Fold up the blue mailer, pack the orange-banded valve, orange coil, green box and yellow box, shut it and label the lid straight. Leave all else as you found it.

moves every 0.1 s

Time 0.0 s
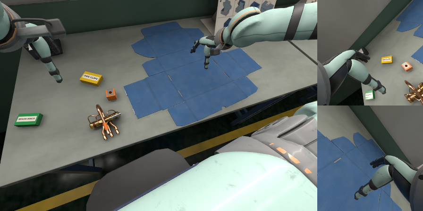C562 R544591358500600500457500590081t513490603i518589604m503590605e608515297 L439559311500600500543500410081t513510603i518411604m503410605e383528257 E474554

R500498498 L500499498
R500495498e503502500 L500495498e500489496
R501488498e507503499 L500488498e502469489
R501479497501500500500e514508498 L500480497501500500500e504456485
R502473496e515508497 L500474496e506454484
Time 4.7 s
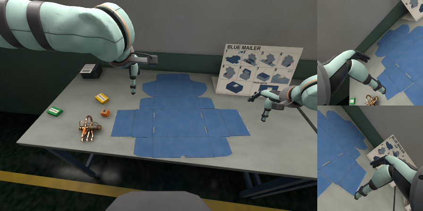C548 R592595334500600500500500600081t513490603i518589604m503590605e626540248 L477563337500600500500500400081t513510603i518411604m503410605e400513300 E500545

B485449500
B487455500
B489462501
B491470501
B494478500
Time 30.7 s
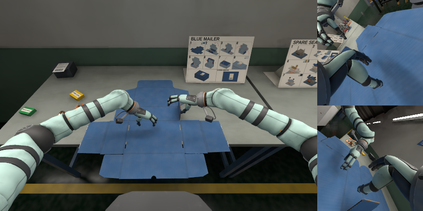C548 R516614348459590516415456530060t513503604i518576605m503576605e605580285 L479637345504600501400504498061t513497605i517424605m503424605e404586295 E500545

R487521452497486491500 L463489515504490487500
R487524452498486492500 L463493515504489487500
R487525452498487492500 L463495515503489486500
R487526454498488493500 L464496515503489486500
R488530458498489494500 L464496515504489487500
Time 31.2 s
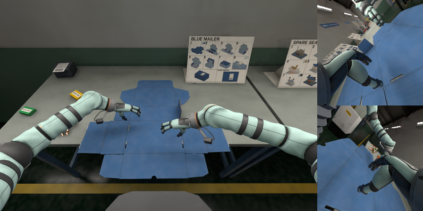C548 R509628323471596505405471509060t513503604i518576605m503576605e606583283 L460633354528595511407530480061t513497605i517424605m503424605e393590283 E500545

R491533465499490494500 L464496515504489487500
R495530479 L464496515504489486500
R498525492 L465497515504488486500
R500518498 L466497515504488487500
R501511499 L466500515504489488500
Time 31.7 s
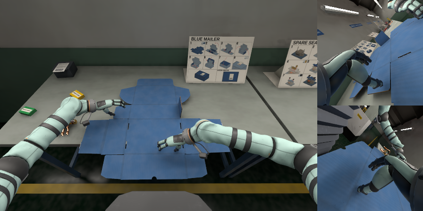C548 R507642313476597501403476501060t512503604i518576605m503576605e603590281 L441631364547584525424554464061t513497605i517424605m503424605e391596276 E500545

R500507500 L473511515503493491500
R500503500 L483520514501496495500
L502515508
L518505503500499500500
L525500500
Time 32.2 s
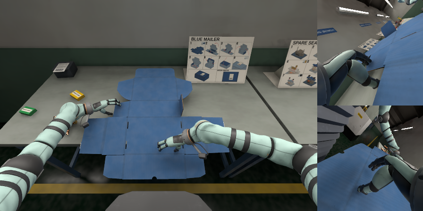C548 R507643314477597502403477501060t513503604i518576605m503576605e602590282 L437637370553579531432562460061t513497605i517424605m503424605e398600279 E500545

R500502499 L525499500
R500496500t501499501 L516499500
R500489504499499501500 Lm501501500
R498481517499500499500
R496477531500500497500
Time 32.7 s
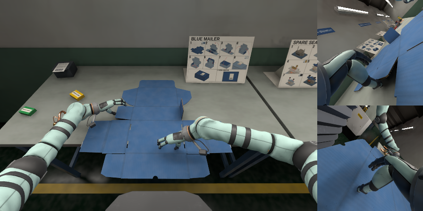C548 R507639317478598501402478501061t513502605i518576605m503576605e602587284 L443637369553579531432562460061t513498604i517424605m504424605e400601278 E500545

R492485540500500493500t499500500
R489494544500500489500 Lt500499500m499500500
R487499546501500487500
R488503544501500488500
R492513529501501492500
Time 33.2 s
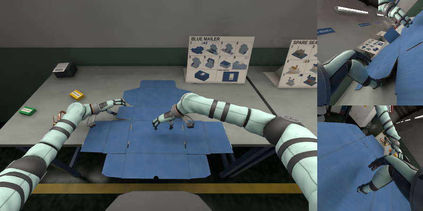C548 R502637340496600500400496500061t513502605i518576605m503576605e584580300 L443637369553579531432562460061t513498604i517424605m503424605e400601278 E500545

R497521512501501496500 L502496499t500499500e498496502
R501521503 L509484499
R502516499 L516472500
R503513498t499500500i500499500 L524470500
R503513499t500506500i500496500m500499500 L531473502t501497500
